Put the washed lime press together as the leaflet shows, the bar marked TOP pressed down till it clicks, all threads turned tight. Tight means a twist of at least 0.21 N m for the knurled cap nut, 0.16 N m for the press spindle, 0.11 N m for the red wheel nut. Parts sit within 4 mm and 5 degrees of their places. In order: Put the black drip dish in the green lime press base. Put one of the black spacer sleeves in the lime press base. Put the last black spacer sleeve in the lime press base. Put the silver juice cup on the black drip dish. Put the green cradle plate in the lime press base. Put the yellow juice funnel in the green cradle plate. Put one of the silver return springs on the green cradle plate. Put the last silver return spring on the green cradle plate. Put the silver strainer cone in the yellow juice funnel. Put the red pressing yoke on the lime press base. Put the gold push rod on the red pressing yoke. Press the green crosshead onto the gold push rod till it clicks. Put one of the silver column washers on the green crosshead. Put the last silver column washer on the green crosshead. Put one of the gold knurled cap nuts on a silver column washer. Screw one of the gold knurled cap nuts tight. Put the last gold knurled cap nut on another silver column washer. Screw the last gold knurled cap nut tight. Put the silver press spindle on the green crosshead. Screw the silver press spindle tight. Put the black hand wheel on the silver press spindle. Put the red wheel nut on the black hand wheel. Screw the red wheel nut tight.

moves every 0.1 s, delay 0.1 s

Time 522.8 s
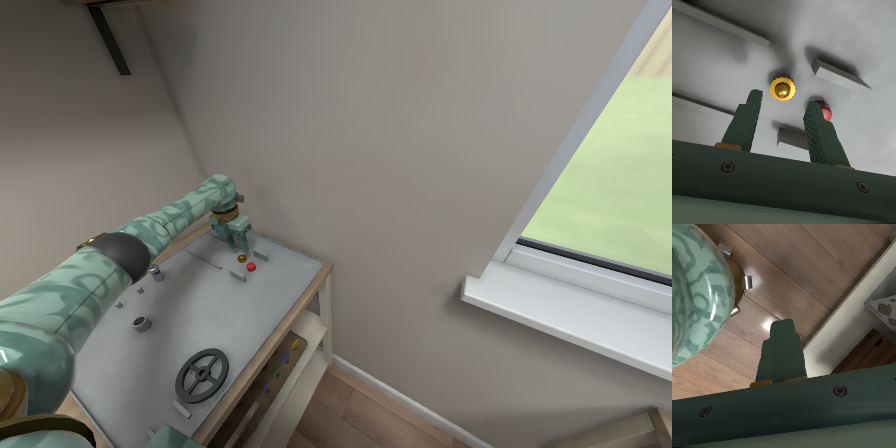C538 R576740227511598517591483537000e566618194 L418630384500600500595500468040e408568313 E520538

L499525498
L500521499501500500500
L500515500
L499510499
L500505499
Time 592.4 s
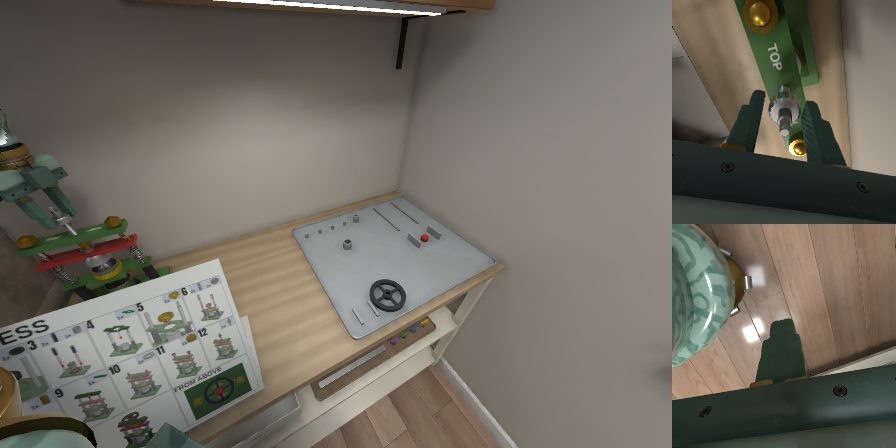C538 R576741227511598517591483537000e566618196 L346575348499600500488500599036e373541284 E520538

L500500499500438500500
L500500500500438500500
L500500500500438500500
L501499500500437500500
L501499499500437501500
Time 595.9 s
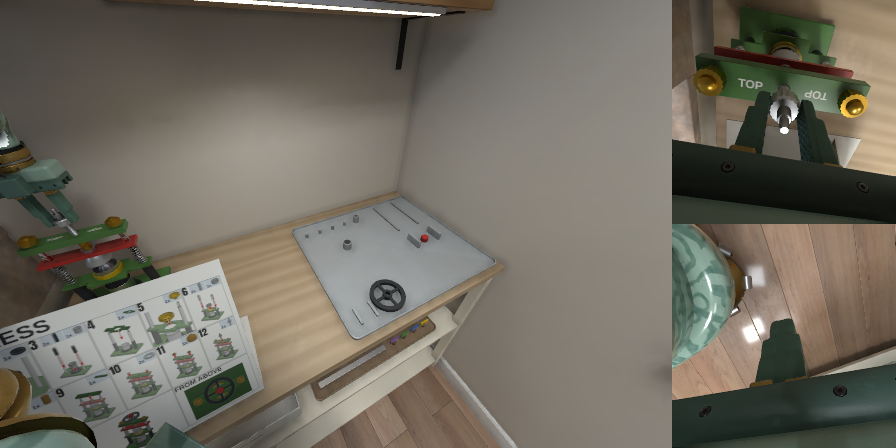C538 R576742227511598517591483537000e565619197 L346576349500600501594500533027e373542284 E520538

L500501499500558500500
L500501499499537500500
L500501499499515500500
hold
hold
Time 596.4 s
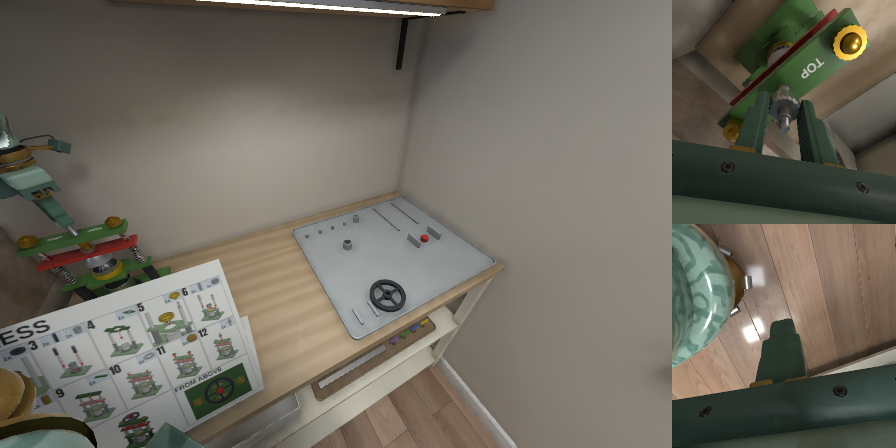C538 R576742227511598517591483537000e565619197 L346576349500600501590500457027e373542285 E520538

L500500500500500500500
hold
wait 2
L500500499500474500510
L500501499500449500509
L500500499500438500500
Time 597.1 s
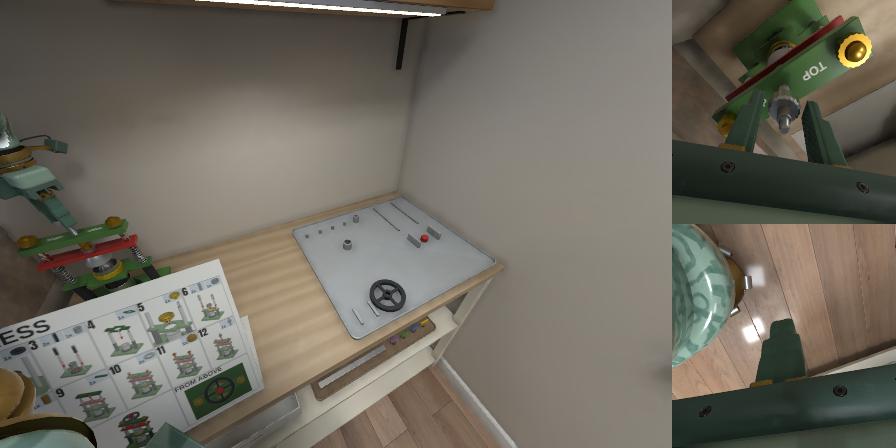C538 R576742227511598517591483537000e566619197 L346577349500600500598500478036e373542285 E520538

L500499500500438501500
L500499500500438501500
L500500500500438501500
L500500499500437500500
L500500499500438500500
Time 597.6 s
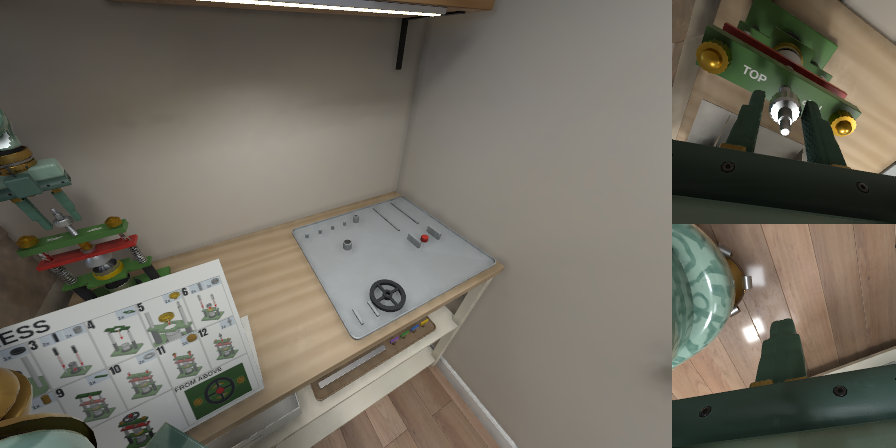C538 R576742227511598517591483537000e566619197 L346577349499600500562500579036e373542284 E520538

L500499500500438501500
L500499500500438501500
L501500500500438501500
L500500499500438500500
L500499499500438500500
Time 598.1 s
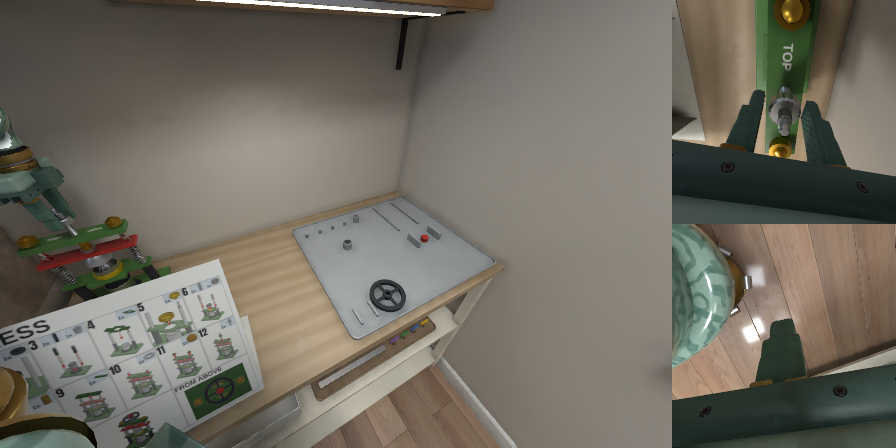C538 R576742227511598517591483537000e566619197 L346577349499600500456500590036e373542284 E520538

L500499499500438500500
L501500500500438501500
L500500500500438501500
L500499500500438500500
L500499500501438500500
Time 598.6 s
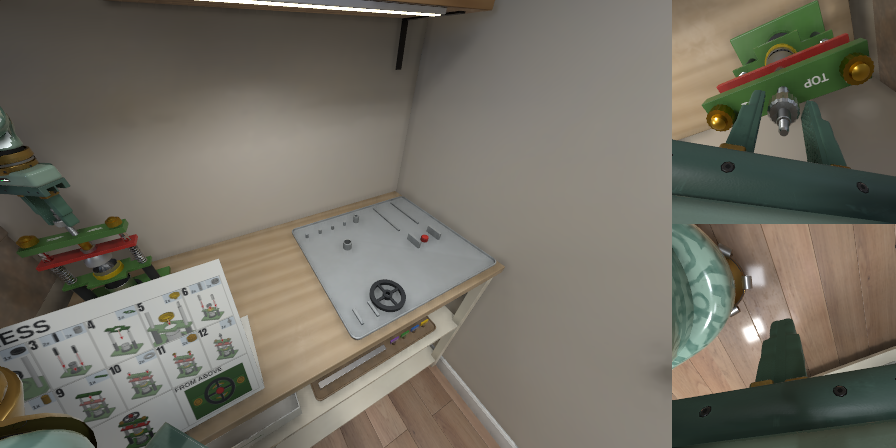C538 R576742227511598517591483537000e565619197 L346577348500600499400500499036e373542285 E520538

L501499500501438501500
L500500499500438501500
L500500499500438500500
L500500500500438500500
L501499500500438500500
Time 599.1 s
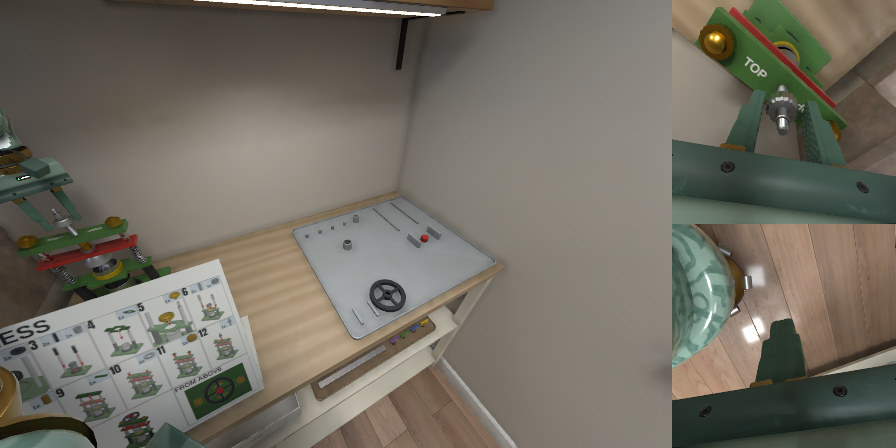C538 R576742227511598517591483537000e565619197 L346577348500600499457500409036e373541284 E520538

L501499500501446500482
L500500500501487500500
L500500499500533500500
L500500499500558500500
L500500499500563500500
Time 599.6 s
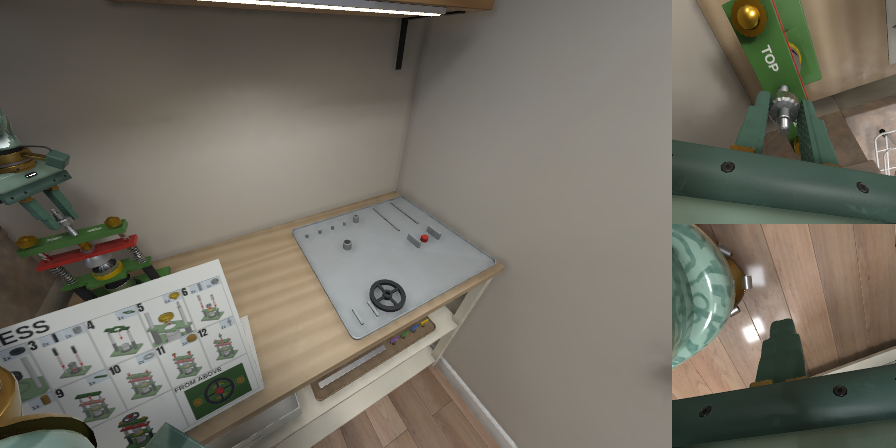C538 R576742227511598517591483537000e565619197 L346577349500600500479500402027e373541284 E520538

L500500499499563500500
L500500499499563500500
L500500499499562500500
L500500499499562500500
L500500499499562500500
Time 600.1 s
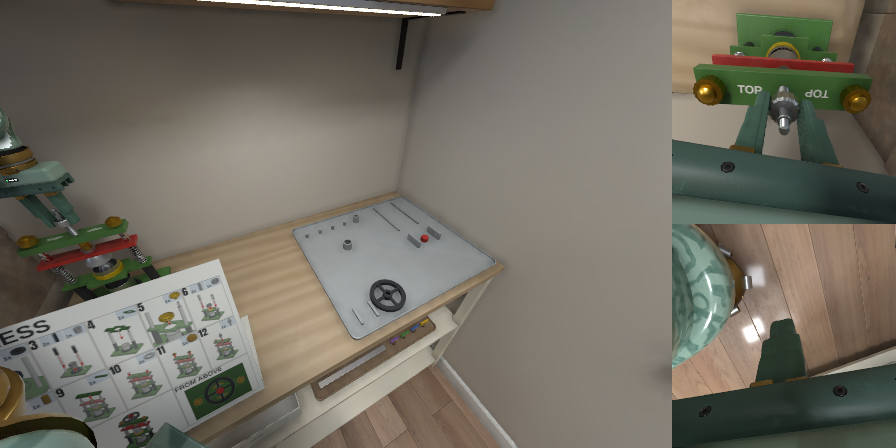C538 R576742227511598517591483537000e566619197 L346577349500600500403500477027e373541284 E520538

L500501499499562500500
L500501499499563500500
L500501499499563499500
L500501499499562499500
L500501499500562499500
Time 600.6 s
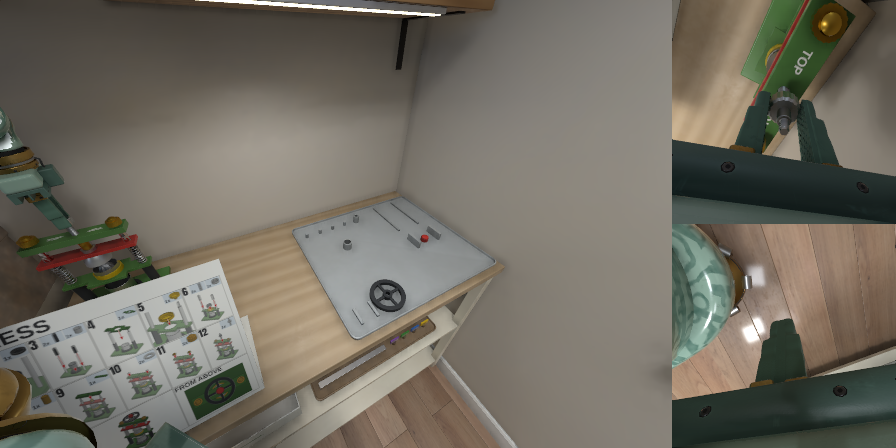C538 R576742227511598517591483537000e565619197 L346577349499600500438500578027e373542285 E520538

L500501499500562499500
L500501499499562500500
L500501499499562500500
L500501499499563500500
L500501498499563500500e498498498
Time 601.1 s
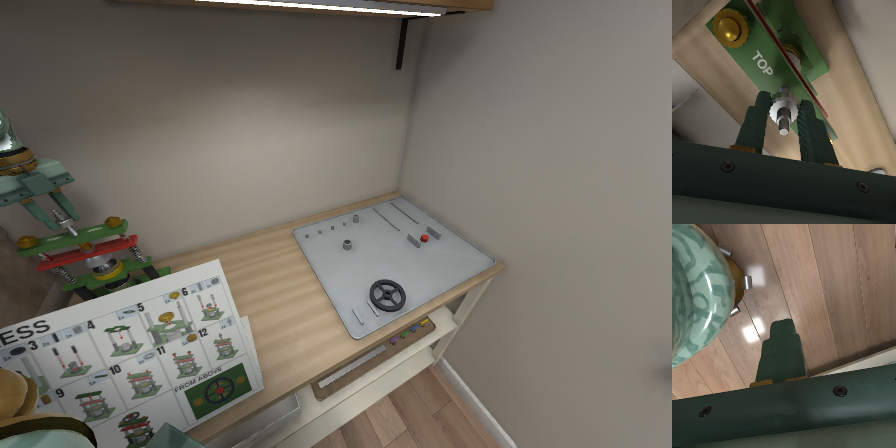C538 R576742227511598517591483537000e565619197 L346577349499600501543499590027e373542284 E520538

L500501498499562500500
L500501498499562500500
L500501498499562500500
L500501498499563500500
L500501498499558500500
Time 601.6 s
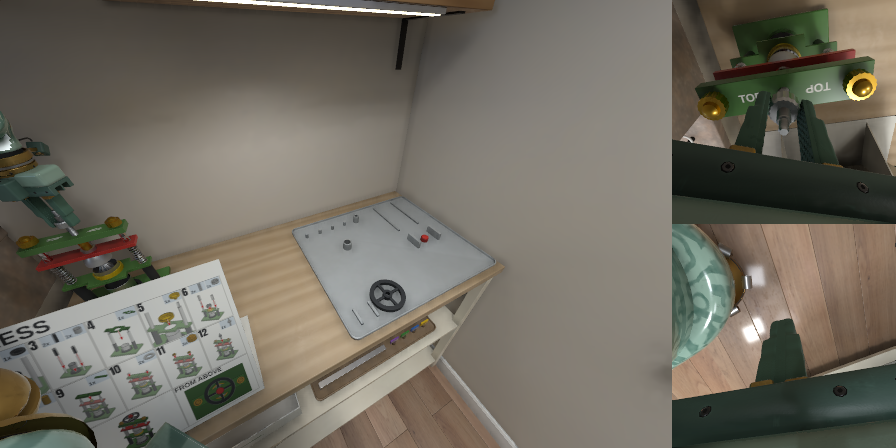C538 R576742227511598517591483537000e565619197 L346578349500600501600500500027e373542283 E520538

L500501498499537500500
L500501498499515500500
hold
hold
L500499499500500500500
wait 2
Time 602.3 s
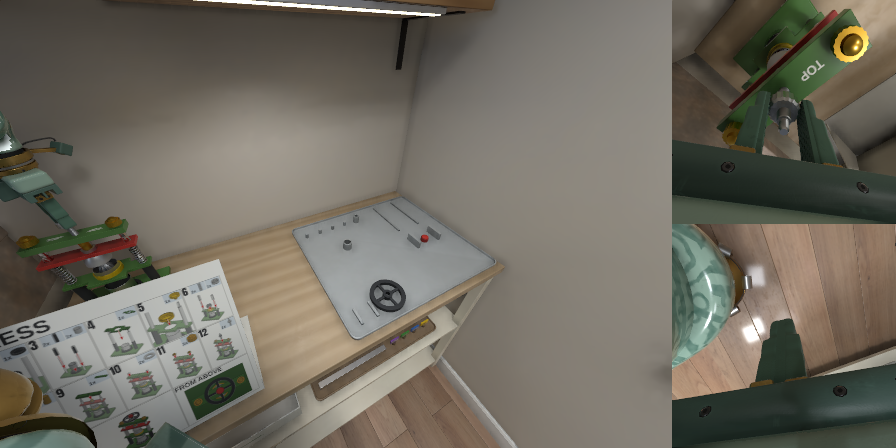C538 R576742227511598517591483537000e565619197 L346578349500600501590500456027e373543284 E520538

hold
L500499499500500500500
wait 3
L500499499500495500510
L500500499499474500509
L500500498499452500500
L500501499500440500500
L500500499500438501500
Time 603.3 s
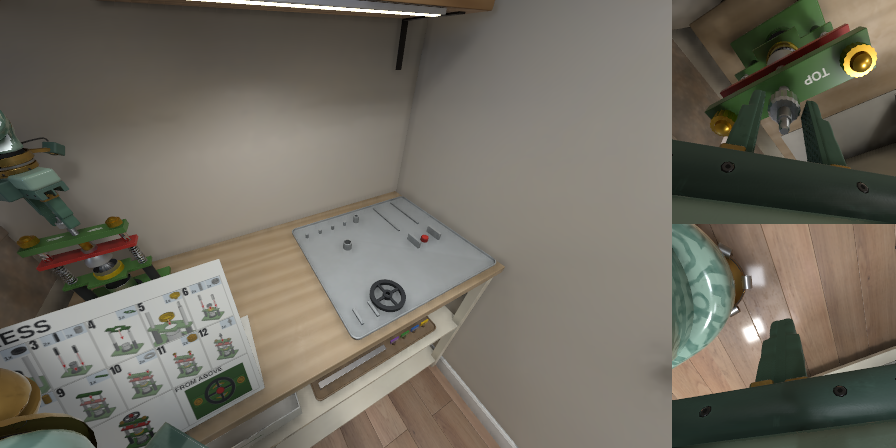C538 R576742227511598517591483537000e565619197 L346578349500600501599500489036e373543284 E520538

L500500500500438501500
L500499500500438500500
L500499500500438500500
L500500500500438500500
L500500500500438501500
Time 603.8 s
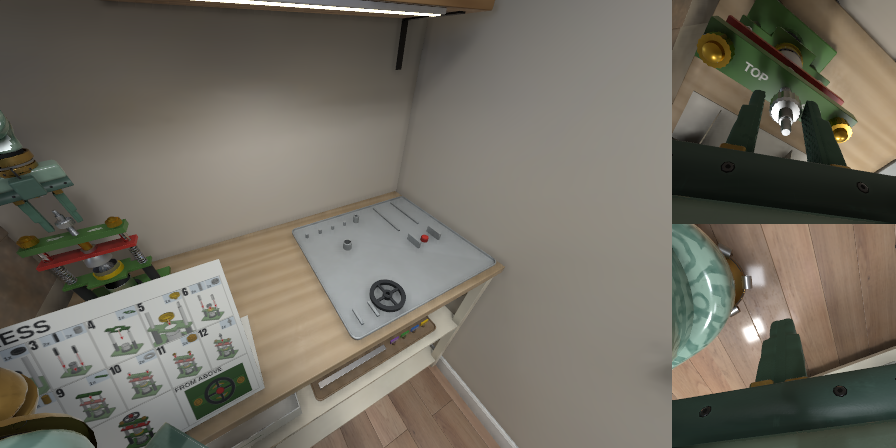C538 R576742227511598517591483537000e565619197 L346578349500600500553500585036e373542284 E520538

L500499499500438501500
L501499499500438500500
L501500500500438500500
L500500500500438500500
L500500500500438501500
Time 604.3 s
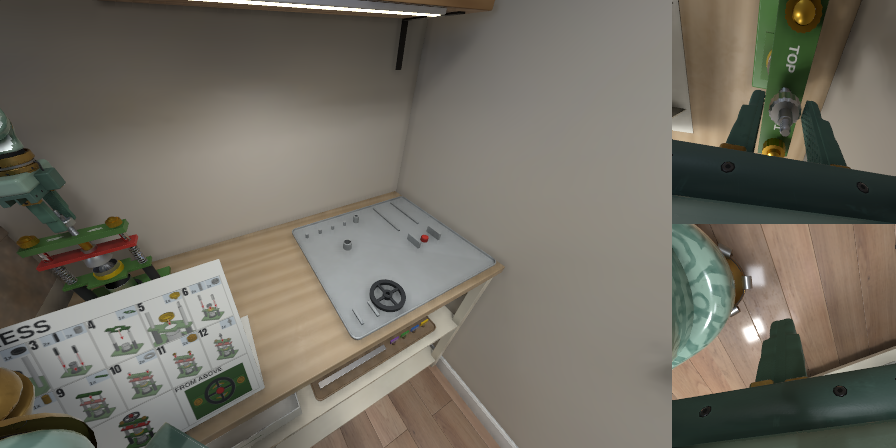C538 R576742228511598517591483537000e565619197 L346578349500600500446500584036e373542284 E520538

L500499499500438501500
L500499499500438500500
L500500499500438500500
L500500500500438500500
L500499500500438500500
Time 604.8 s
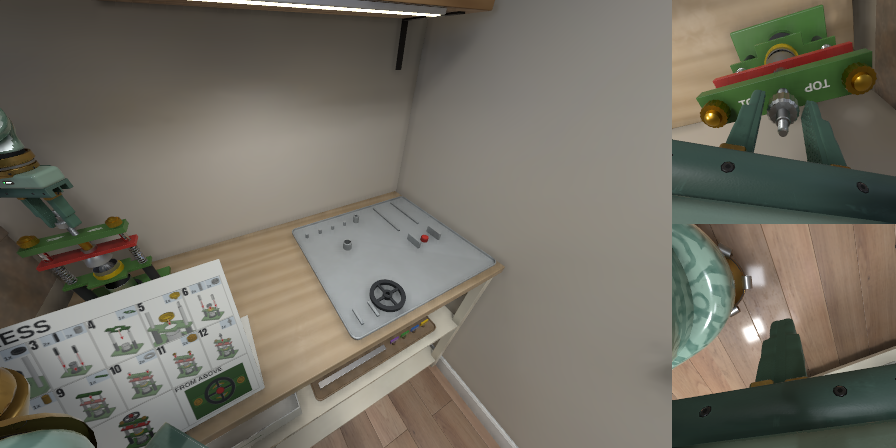C538 R576742228511598517591483537000e565619197 L346578348500600499401500488036e373542284 E520538

L501499500500437500500
L501499500500438501500
L500500500500438501500
L500500500501438500500
L500499500501442500500
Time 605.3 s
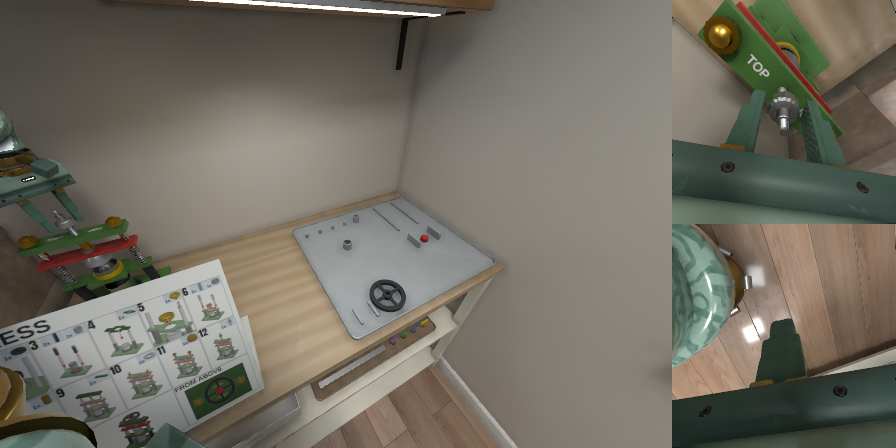C538 R576742227511598517591483537000e565619197 L346578349500600499468499405036e373542285 E520538

L500499499500463500500
L501500500500485500500
L501500500
hold
L500499499500505500483
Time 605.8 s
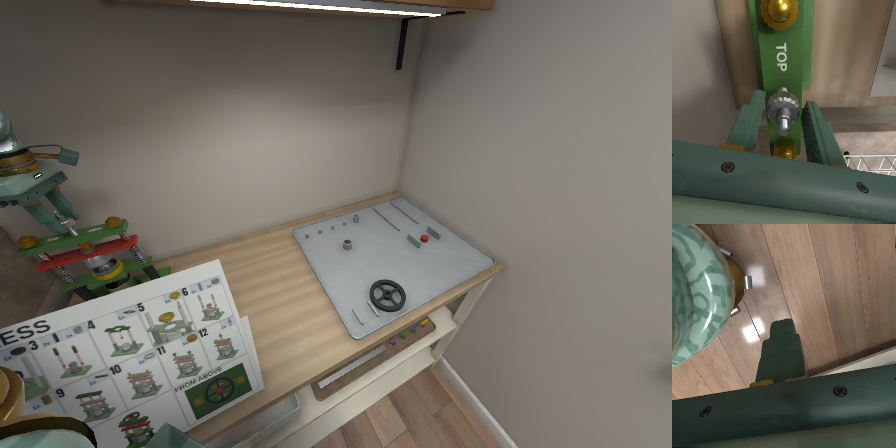C538 R576742227511598517591483537000e565619197 L346578349501600500524500403036e373541284 E520538

L500500500500525500500
L500500500500548500500
L500500499500560500500
L500500499500562499500
L500500499499562499500
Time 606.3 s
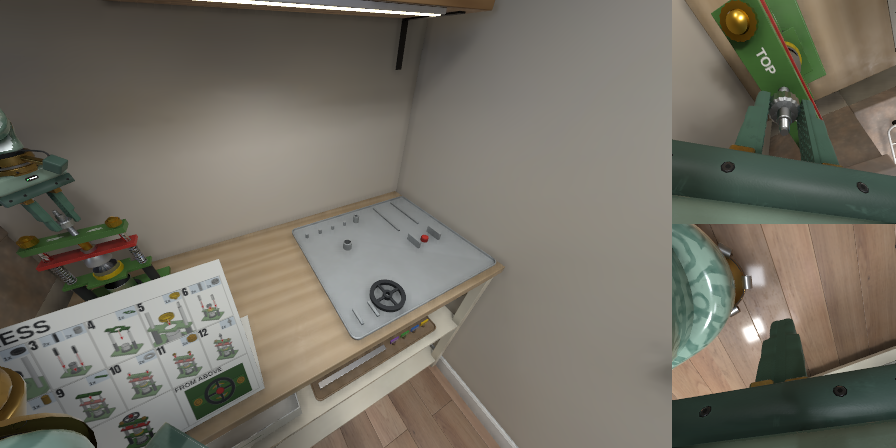C538 R576742227511598517591483537000e565619197 L346578349500600500468500405027e373541284 E520538

L500500499500562500500
L500500499500562500500
L500500498499562500500
L500500499499562500500
L500500499499562500500
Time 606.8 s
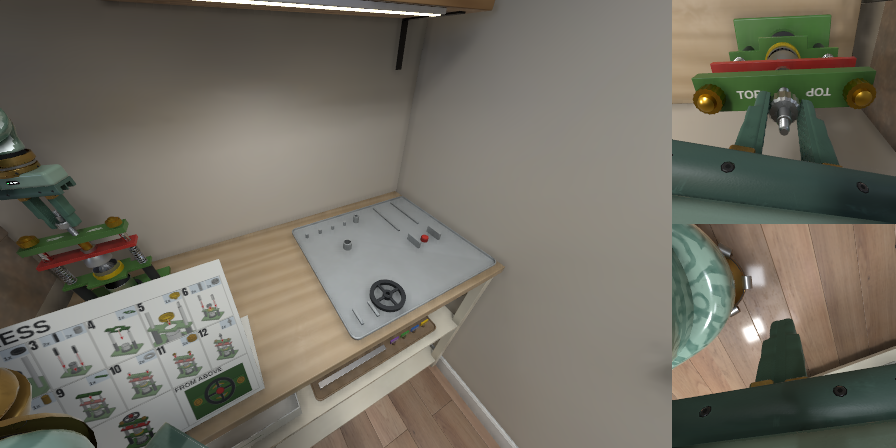C538 R576742227511598517591483537000e566619197 L346578349500600500401500488027e373542284 E520538

L500500499500562500500
L500500498500562499500
L500500499499562499500
L500501499499562500500
L500501499500562500500
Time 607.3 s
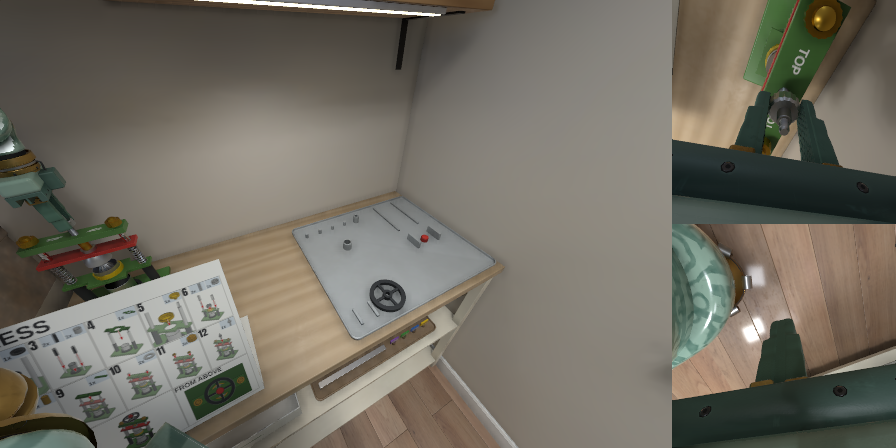C538 R576742227511598517591483537000e565619197 L346578349499600500446500584027e373542284 E520538

L500501499499562500500
L500501499499562500500
L500501499499562499500
L500501499499562499500e498498498
L500501499500562500500
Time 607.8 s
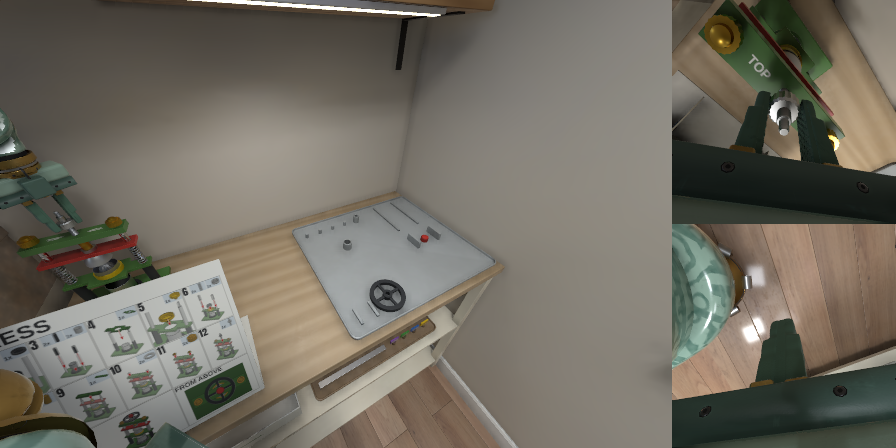C538 R576742228511598517591483537000e565619197 L346579349499600501552500586027e373543284 E520538

L500501499500562500500
L500501499499560500500
L500501499499550500500
L500501499499539499500
L500501499500534499500
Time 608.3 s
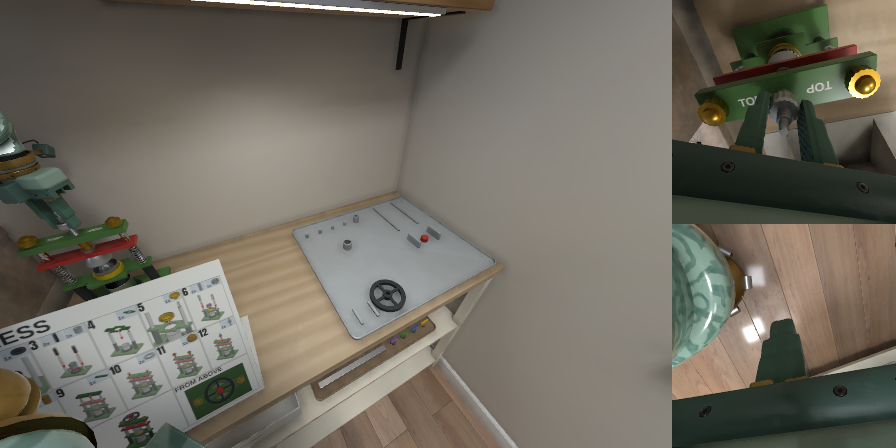C538 R576742227511598517591483537000e565619197 L346579349500600501600500497027e372542283 E520538

L500501499500531500500
L500501498500520500500
hold
hold
hold
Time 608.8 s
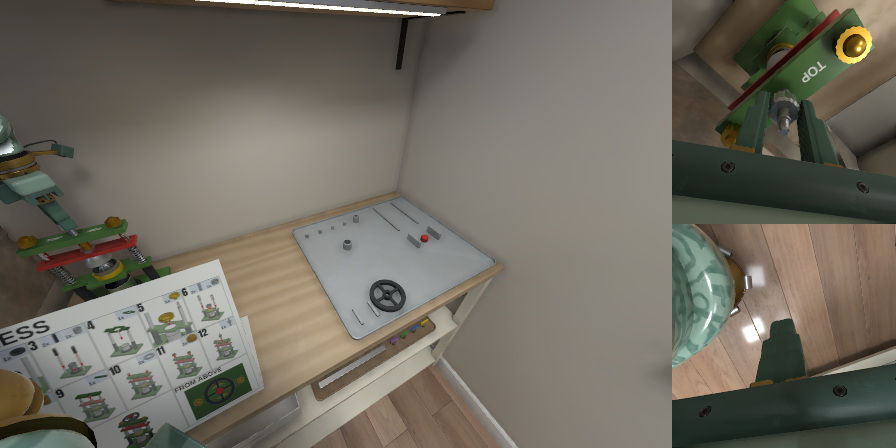C538 R576742227511598517591483537000e565619197 L346579349500600501590500456027e372542283 E520538

L501499500499504500500e504510507
Re500500500 L500500499499508500500e506519510
L500500499500510500500e506519509
L500500498500510500500e506516508
L500500499500510500500e507515509
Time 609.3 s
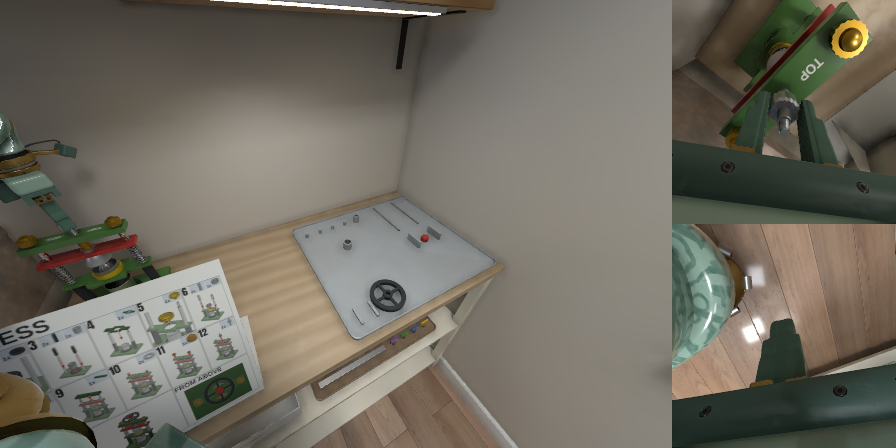C538 R576742227511598517591483537000e565619197 L346579349500600500585500448027e374547286 E520538

L500500499500510500500e507513509
L501500498500513500500
L501500498500511500500
hold
hold
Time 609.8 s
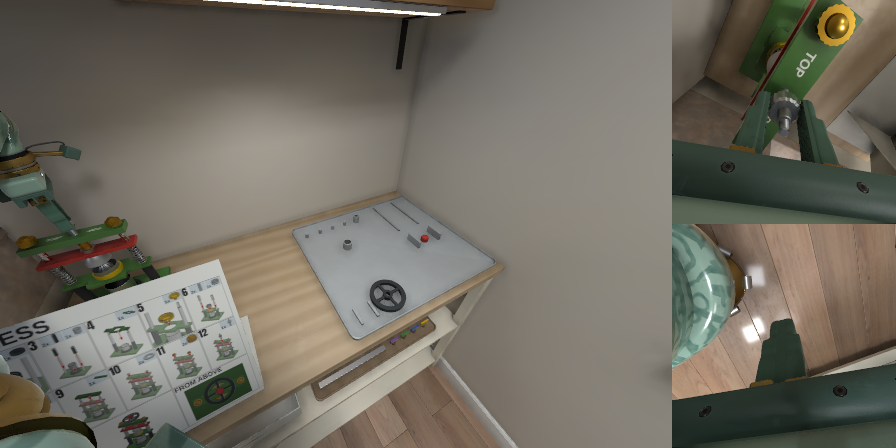C538 R576742227511598517591483537000e566619197 L346579348500600500573500432027e377553289 E520538

hold
L500499499500500500500
hold
hold
hold
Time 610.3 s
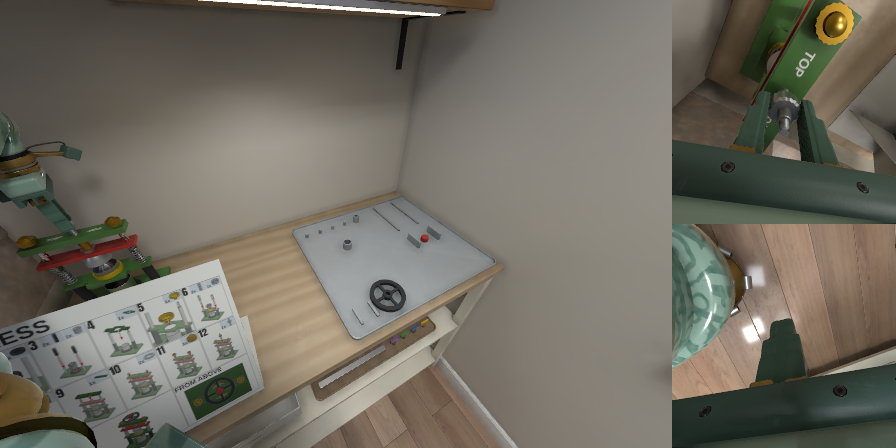C538 R576742227511598517591483537000e565619197 L346579349500600500572500431027e377553290 E520538

L500499499500500500500
hold
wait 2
L500499499500500500510
L500499499500500500509
hold
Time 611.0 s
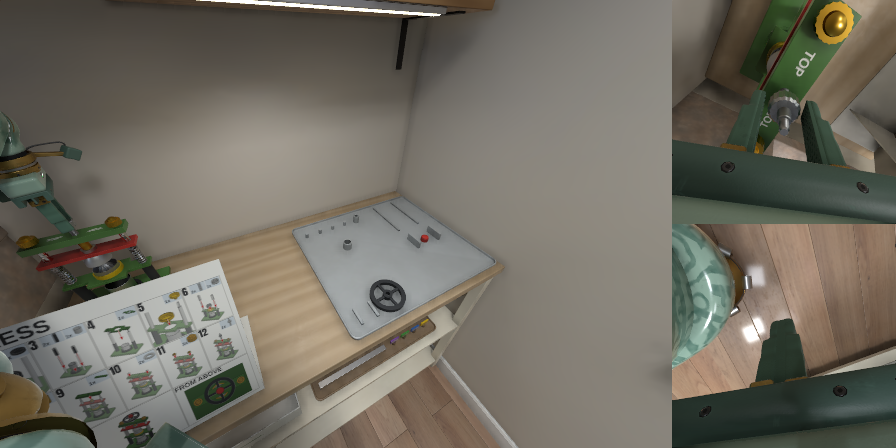C538 R576742227511598517591483537000e565619197 L346579349500600500572500430036e377553290 E520538

hold
L501500500500494500500
L501500500500472500500
L500499499500450500500
L499499499501439500500
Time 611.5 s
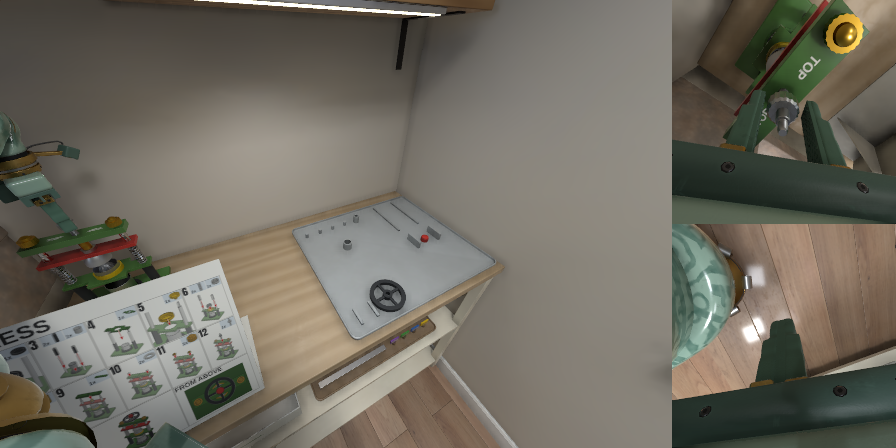C538 R576742227511598517591483537000e565619197 L347579349500600500587500451036e377553289 E520538

L500499499501438500500
L500500500500438500500
L500500500500438500500e497491496
L500499500500438500500
L500499499500447501482
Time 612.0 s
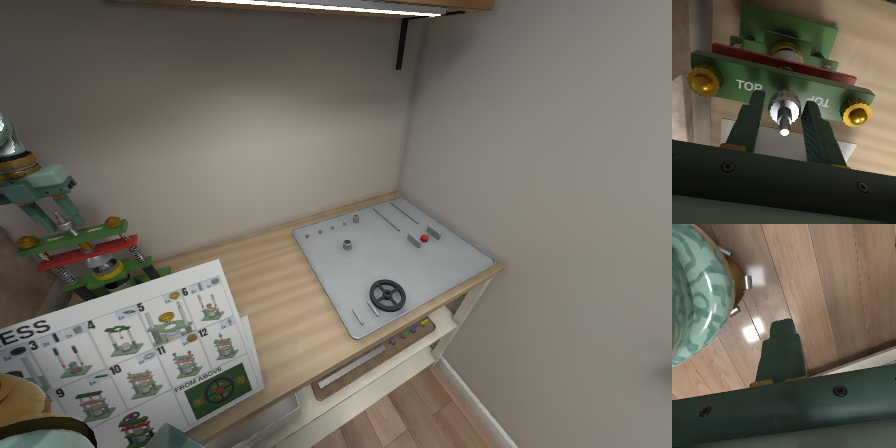C538 R576742227511598517591483537000e565619197 L346579349500600500582500558036e374546285 E520538

L501499500500481500500
L500500499500516500500
L500500499500534500500
L500500499500537500500
L500500499500537500500e502508504
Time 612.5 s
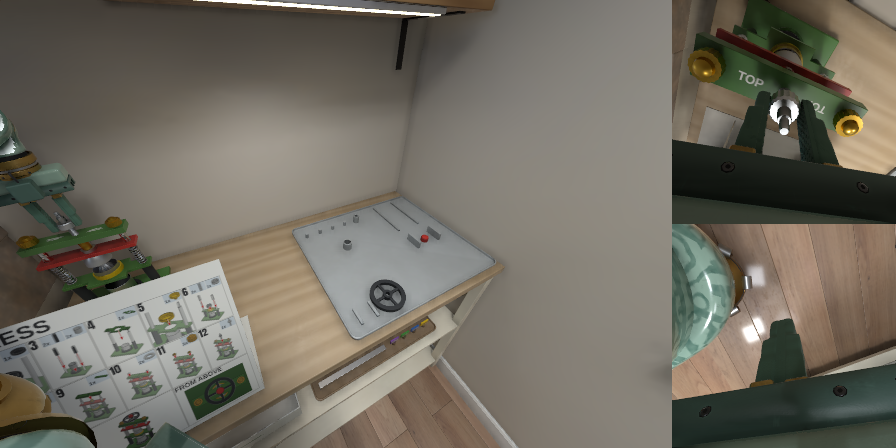C538 R576742227511598517591483537000e565619197 L346579349500600500581500559027e373545284 E520538

L500499499500499500500
hold
hold
hold
hold
L500499500500509500500
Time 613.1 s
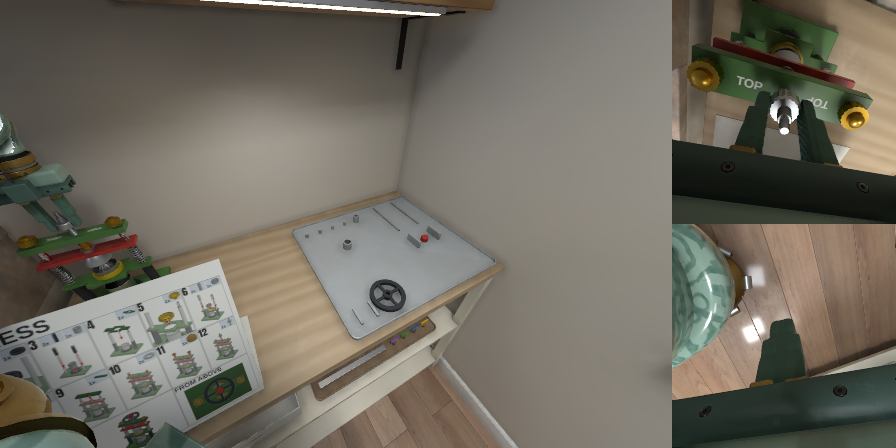C538 R576742227511598517591483537000e566619197 L346579348500600500584500554027e373546285 E520538

L500499500500518500500
L500499500500515500500
L500499499500507500500
hold
hold
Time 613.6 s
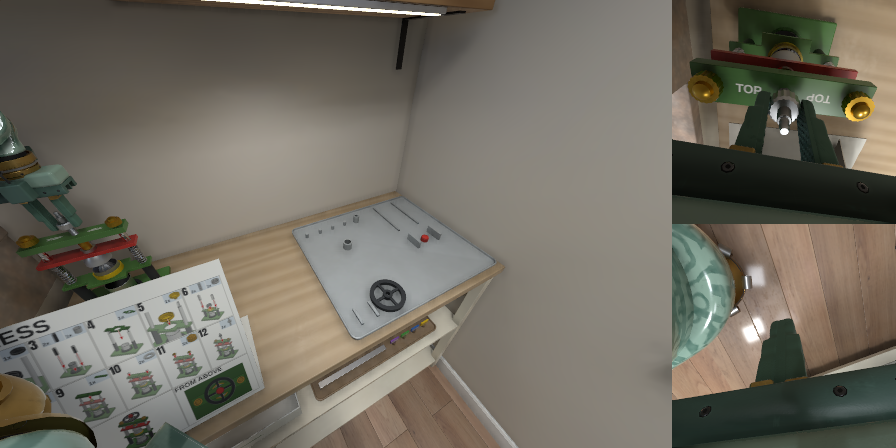C538 R576742227511598517591483537000e566619196 L346579349500600500592500540027e374547285 E520538

hold
L500499499500501500513
hold
hold
hold
